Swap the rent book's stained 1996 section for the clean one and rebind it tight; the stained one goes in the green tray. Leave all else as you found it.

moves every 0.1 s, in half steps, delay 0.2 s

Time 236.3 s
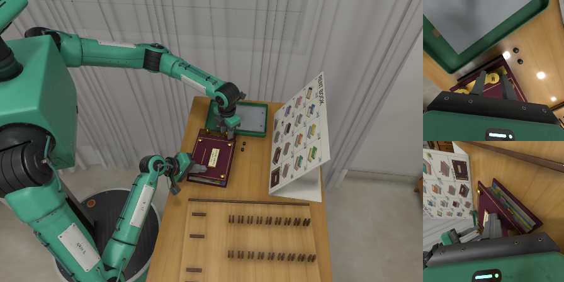C551 R489737409577555531449583479000e415731308 L510738451501600499568499427033e437685510

L498500500498378500500
L498498500500378500500
L498500500500388500467e493524482
L498498500500428500500
L500498502500472500500
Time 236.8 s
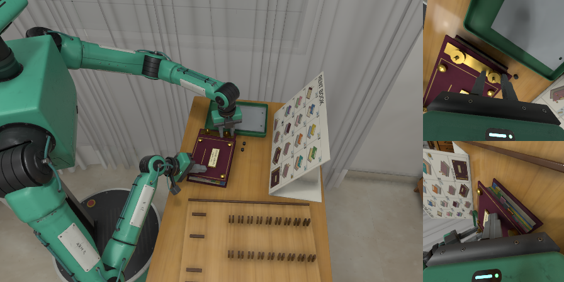C551 R489737409577555531449583479000e415731308 L510738450501600500596499529033e435692506

hold
hold
hold
hold
hold
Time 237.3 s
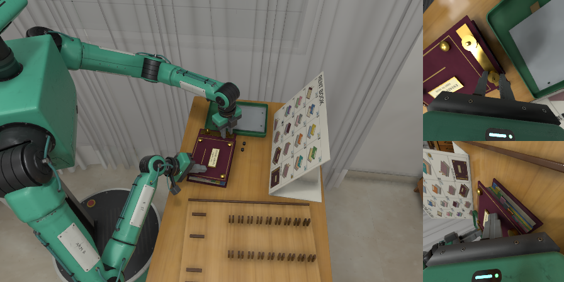C551 R489737409577555531449583479000e415731308 L510738451501600500581499559025e435694504

L498498500500548500500
L498498500500596498500
L498498500500616498500e511470516
L498498500502618498500
L498498500502618498500
L500498500502618498500
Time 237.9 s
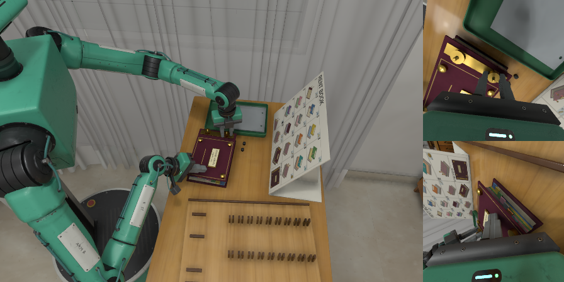C551 R489737409577555531449583479000e415731308 L510738450501600499600499507025e436690507

L500498500502618498500e510472510
L500498500500618498500
L500498500500618500500
L500498500502618498500e508478504
L500498500502618498500
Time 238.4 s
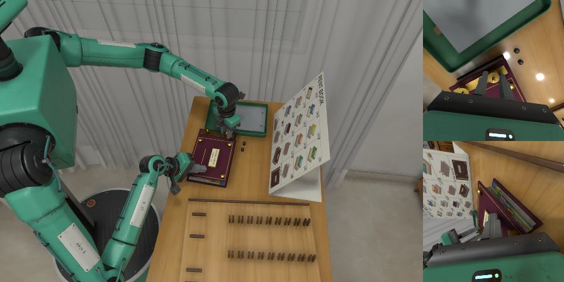C551 R489737409577555531449583479000e415731308 L510738451501600500553499415025e438684510

L500498500502618498500
L500498500502618500500e510476500
L500498498502618500500
L500498498502620498500
L500498498502618498500e506480502
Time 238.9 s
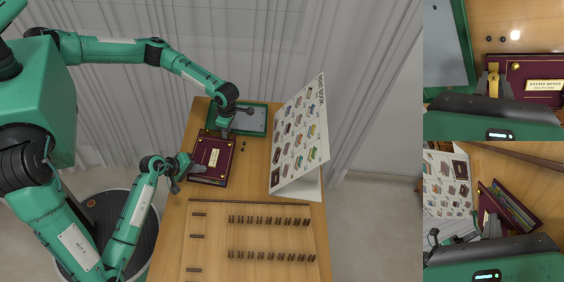C551 R489737409577555531449583479000e415731308 L510738451501600499451500413025e439678512

L500498498502618498500
L500498498500618498500
L498498498500618498500e506484500
L498498498500620498500
L498498500502620498500
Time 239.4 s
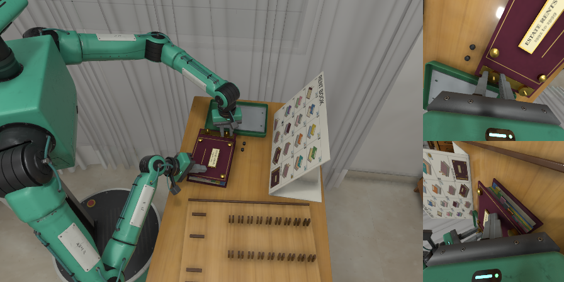C551 R489737409577555531449583479000e415731308 L510738451501600500400501502025e441673513

L500498502502618498500
L500498502502618498500e506482498
L500498502502618500500
L500498500502618500500
L500498500500612498500
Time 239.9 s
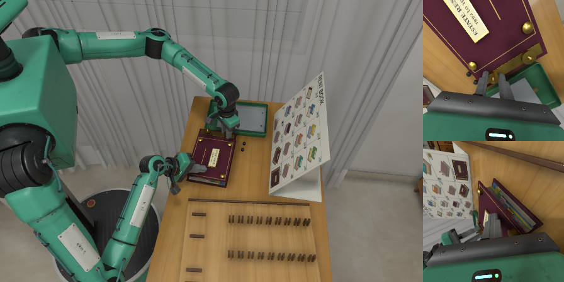C551 R489737409577555531449583479000e415731308 L510738450501600500456501590023e442669513

L500498500500572498500
hold
hold
L500498500500502500500
hold
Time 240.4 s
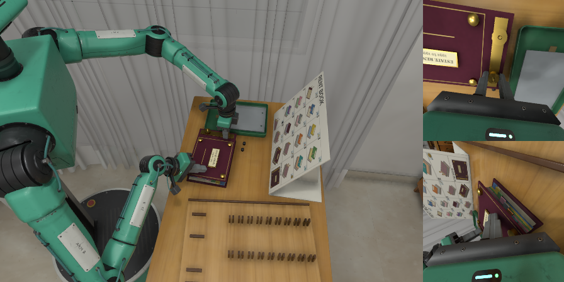C551 R489737409577555531449583479000e415731308 L510738451501600500527500596023e442668513

hold
L500498500500524498500e504492498
L500498500500542498500
L500498500500532500500
L500498500500514500500
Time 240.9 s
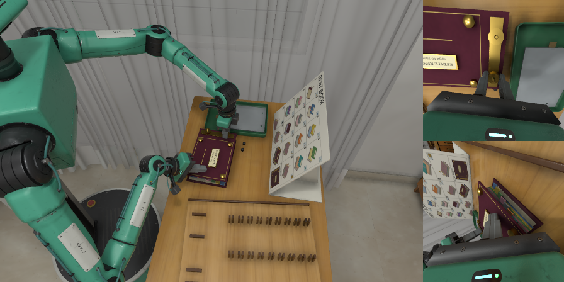C551 R489737409577555531449583479000e415731308 L510738451501600500538500592023e442667513

hold
hold
L500498500500456500510
L500498500500410500500
L500498500500390500500e498510496
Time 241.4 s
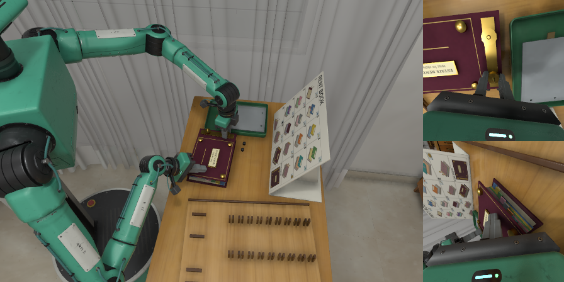C551 R489737409577555531449583479000e415731308 L510738451501600500545500589023e443666513

L498500500500390500500
L498500500498392500500
L498500500498392500500e498512498
L498498502500392500500
L498498500500390500500
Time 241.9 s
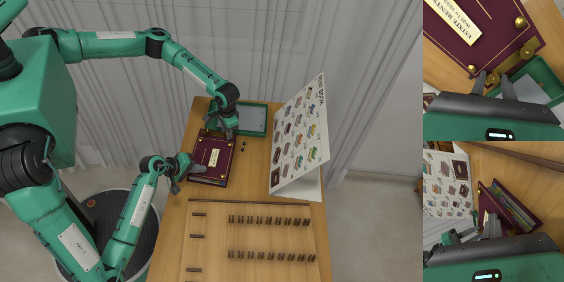C551 R489737409577555531449583479000e415731308 L510738450501600499450501587033e442670513

L498500500500390500500
L498500500500398500467e498512496
L498498500500436500500
L498498500500476500500
hold
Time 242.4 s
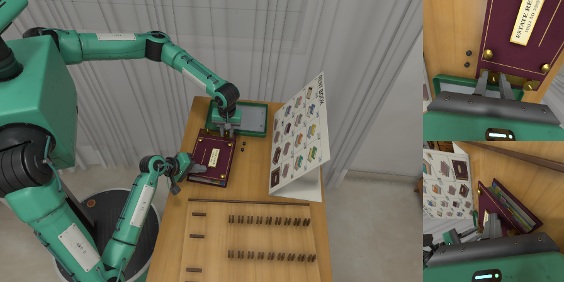C551 R489737409577555531449583479000e415731308 L510738451502600500401502510025e441673513

L498498500500508500500
L498498500500550500500
L498498500500596500500
L498498500500618500500e504482500
L498498502500622498500
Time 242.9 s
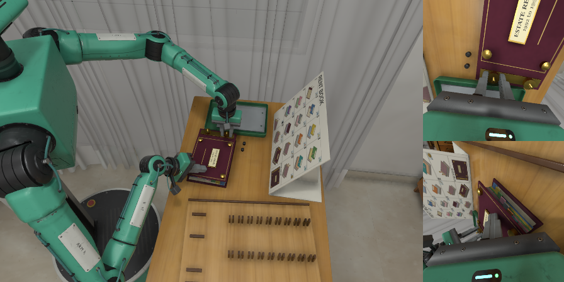C551 R489737409577555531449583479000e415731308 L510738450501600500405501530024e441673513

L498498502502624498500
L498498502502624498500
L498498500502626500500e506486496
L498498500500618500500
L498498500500576500500
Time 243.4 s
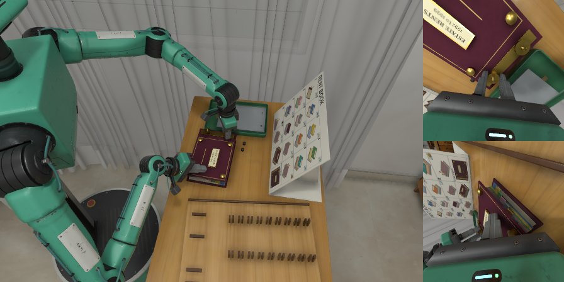C551 R489737409577555531449583479000e415731308 L510738450502600500483500599025e442669513

hold
L500498500500508500500
hold
hold
L500498500500526500500
L498498500500546498500
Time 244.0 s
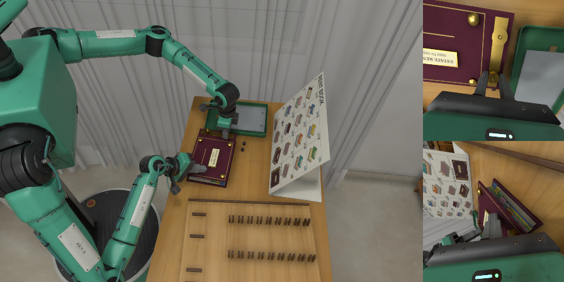C551 R489737409577555531449583479000e415731308 L510738451501600500527500596025e442667513

L498498500500536498500
hold
hold
L498498500500502500510
hold
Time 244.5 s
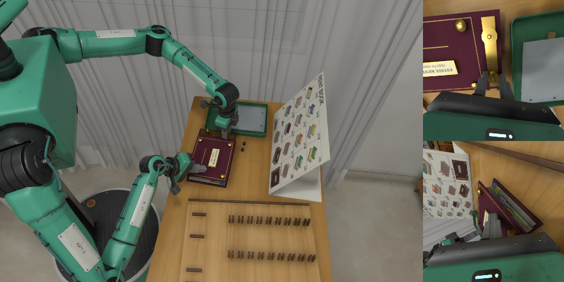C551 R489737409577555531449583479000e415731308 L510738450502600500547500588025e442667513

hold
hold
L498494502
L498478502e504486500
L500462500e504478502
L500454500e504478502
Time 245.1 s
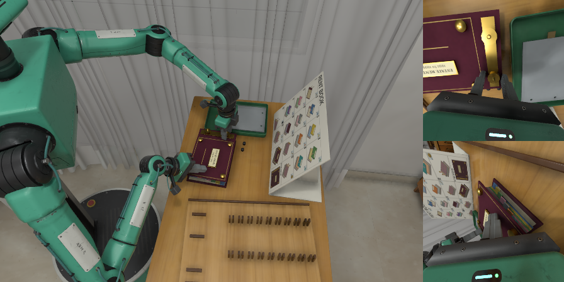C551 R489737409577555531449583479000e415731308 L510738450502600500548500588035e442667513

L498458500500496500500e504478502
L502474498500482500500
L504492496500464502497
L508500494500440502500
L512500490500418500500
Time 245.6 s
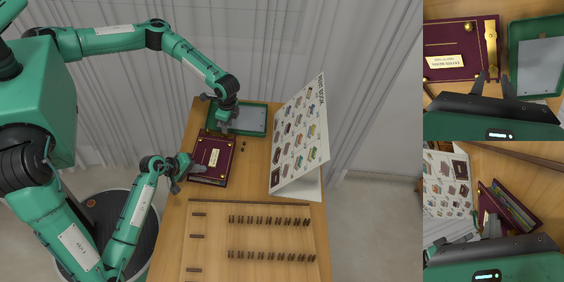C551 R489737409577555531449583479000e415731308 L511729450502600500543499590035e443661514

L514500489498402500500
L514500489498394500496e509508478
L516500491500392500500e509504476
L518498489500390500500e509506474
L516498487500388500500
